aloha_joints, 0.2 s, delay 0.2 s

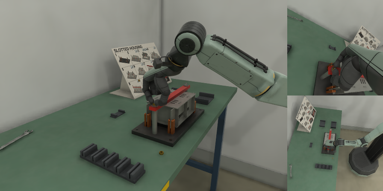R joints 4 27 95 -28 -92 39, 703 -132 127, 3 -3 -100, 61 -79 4, 0, tips 20 42 129, 24 68 132, 9 54 78, -13 51 69. Torso joints 657. Base. Camera 677 523 390, 9 -94 -33, -100 -9 -2
[0.076, 0.465, 1.656, -0.486, -1.611, 0.684, 0.00, 0.020, 0.042, 0.129, 0.024, 0.068, 0.132, 0.009, 0.054, 0.078, -0.013, 0.051, 0.069, 0.657, 0.000, 0.000, 0.000]

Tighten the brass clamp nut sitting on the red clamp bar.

[0.056, 0.485, 1.618, -0.550, -1.658, 0.799, 0.00, 0.028, 0.065, 0.115, 0.029, 0.046, 0.117, 0.009, 0.054, 0.077, -0.013, 0.051, 0.069, 0.657, 0.000, 0.000, 0.000]
